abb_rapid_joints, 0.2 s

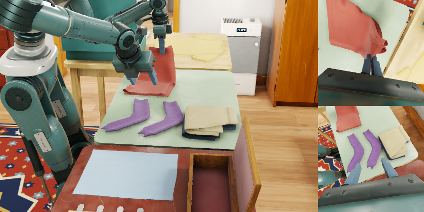R joints 68 84 -98 127 -97 34 -34, 357 -237 935, 28 51 -81, 94 -33 12, 59. L joints 16 8 -9 105 4 -115 1, 436 239 875, 8 11 -99, 14 98 12, 5. Torso joints 470. Base. Camera 360 -1423 1414, 3 90 -43, 100 -4 0
T_ROB_R: MoveAbsJ [67.7,83.6,-97.6,127.1,-97.3,34.1,-33.7], vmax, fine, tool0;
T_ROB_R: g_MoveTo 59.3;
T_ROB_L: MoveAbsJ [15.7,8.2,-8.9,104.8,4.1,-115.4,0.5], vmax, fine, tool0;
T_ROB_L: g_MoveTo 4.9;
Set_torso [469.7];
Set_base [0.0,0.0,0.0];

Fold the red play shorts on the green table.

T_ROB_R: MoveAbsJ [67.7,83.6,-97.6,127.1,-97.2,34.1,-33.8], vmax, fine, tool0;
T_ROB_L: MoveAbsJ [15.9,9.1,-9.9,104.9,5.2,-115.4,1.8], vmax, fine, tool0;
T_ROB_L: g_MoveTo 4.1;
